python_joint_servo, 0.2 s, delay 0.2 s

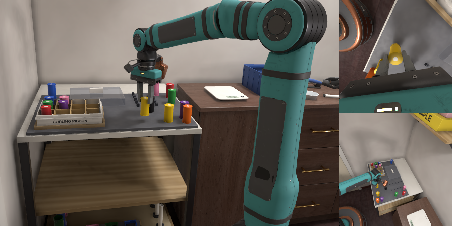R joints -11 -2 109 0 74 71, 612 108 100, 0 0 -100, 86 50 0, 34. Camera -419 592 481, 81 -47 -35, -48 -88 6
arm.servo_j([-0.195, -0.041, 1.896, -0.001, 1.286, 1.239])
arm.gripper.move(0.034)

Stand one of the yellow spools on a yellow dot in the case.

arm.servo_j([-0.329, 0.017, 1.748, 0.000, 1.377, 1.372])
arm.gripper.move(0.028)
